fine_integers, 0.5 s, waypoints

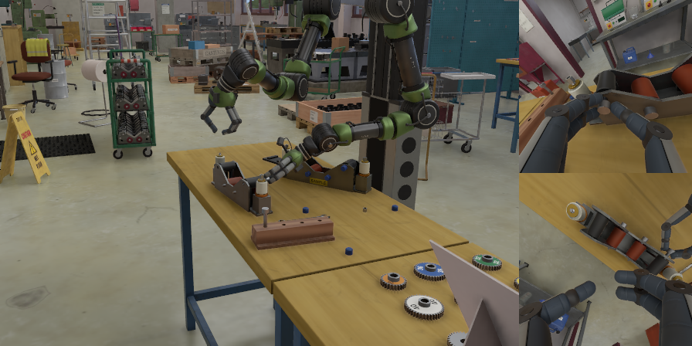R 598 89 214, 8 3 -100, -69 72 -4, 23, tips 0 -21 129, 12 20 131, -12 20 131. L 482 212 86, 88 33 -34, 14 -86 -49, 12, tips 0 15 145, 12 -12 147, -12 -15 147. Base. Camera 1073 1641 595, -35 -89 -30, -93 37 0
59815,8885,21382,-11465,28356,-79,2324,0,-2072,12941,1152,1955,13102,-1152,1969,13104,48195,21246,8566,-22158,2029,-14034,1177,0,1531,14529,1152,-1230,14722,-1151,-1483,14663,0,0,0

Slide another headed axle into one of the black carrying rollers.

59825,8871,21378,-11466,28357,-79,2324,0,-2024,12939,1151,1973,13114,-1151,1915,13098,48225,21196,8558,-22162,2036,-14036,2106,0,1923,14523,1152,-1939,14714,-1152,-1883,14663,9,7,1
